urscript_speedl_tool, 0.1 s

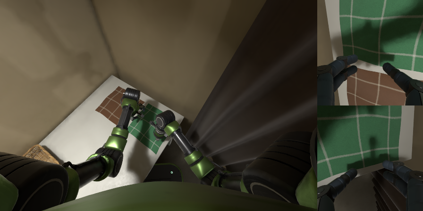R 35 874 272, 19 94 27, 58 -33 75, 48, tips 0 -33 145, 12 32 147, -12 32 146. L -132 874 403, 22 94 25, -58 33 -74, 47, tips 0 33 145, 12 -32 147, -12 -32 147. Base. Head -3 62. Camera 1757, 0 88 47, 100 0 0

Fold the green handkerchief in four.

speedl(in_tool([0.007, -0.010, 0.089, 0.52, -0.05, -0.01]), a=5) # right
rq_move(157) # right
set_thumb([0.000, 0.000, 0.000]) # right
set_index([0.000, 0.000, 0.000]) # right
set_middle([0.000, 0.000, 0.000]) # right
speedl(in_tool([-0.010, 0.015, 0.088, -0.48, -0.03, -0.03]), a=5) # left
rq_move(158) # left
set_thumb([0.000, 0.000, 0.000]) # left
set_index([0.000, 0.000, 0.000]) # left
set_middle([0.000, 0.000, 0.000]) # left
set_base([0.000, 0.000, 0.00])
set_head([0.00, 0.00])
